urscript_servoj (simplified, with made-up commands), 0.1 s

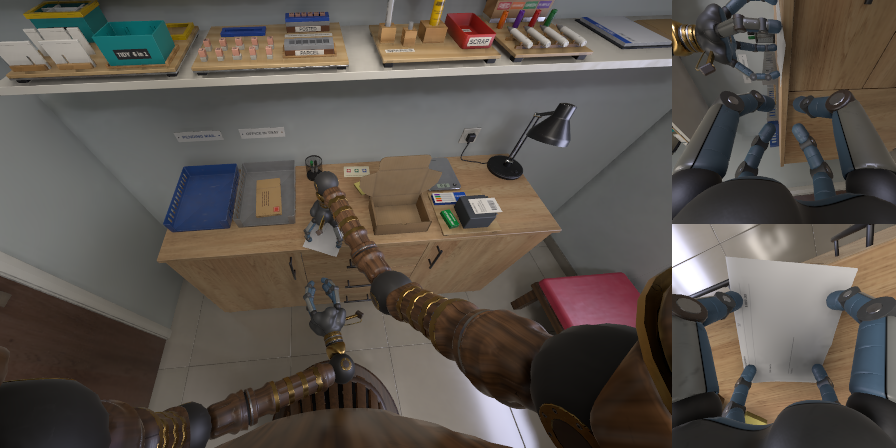R joints -17 29 -3 66 2 -95 -6, 715 -26 838, 0 0 -100, 90 44 1, 150, tips 0 -85 178, 86 1 179, 0 85 179, -86 2 179. L joints -86 -15 12 82 -83 -83 157, 471 26 831, 97 20 -10, 7 -71 -70, 44, tips 0 32 178, 32 0 179, 0 -32 179, -32 0 178. Torso joints 522. Base. Head -5 55. Camera 106 -6 1755, 57 -5 -82, -9 -100 0
right: servoj([-0.2934, 0.5022, -0.0547, 1.1574, 0.0270, -1.6513, -0.1080])
right: rq_move(59)
right: set_thumb([0.000, -0.085, 0.178])
right: set_index([0.086, 0.001, 0.179])
right: set_middle([0.000, 0.085, 0.179])
right: set_ring([-0.086, 0.002, 0.179])
left: servoj([-1.4972, -0.2606, 0.2120, 1.4338, -1.4555, -1.4425, 2.7437])
left: rq_move(198)
left: set_thumb([0.000, 0.032, 0.178])
left: set_index([0.032, 0.000, 0.179])
left: set_middle([0.000, -0.032, 0.179])
left: set_ring([-0.032, 0.000, 0.178])
set_torso([0.522])
set_base([0.000, 0.000, 0.0000])
set_head([-0.0875, 0.9601])

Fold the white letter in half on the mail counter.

right: servoj([-0.3479, 0.4829, 0.0156, 1.1784, -0.0114, -1.6578, 0.2771])
right: set_thumb([0.000, -0.085, 0.179])
right: set_index([0.085, 0.002, 0.179])
right: set_ring([-0.083, 0.000, 0.179])
left: servoj([-1.4967, -0.2605, 0.2126, 1.4342, -1.4549, -1.4415, 2.7425])
left: rq_move(197)
left: set_thumb([0.000, 0.032, 0.179])
left: set_ring([-0.033, 0.000, 0.179])
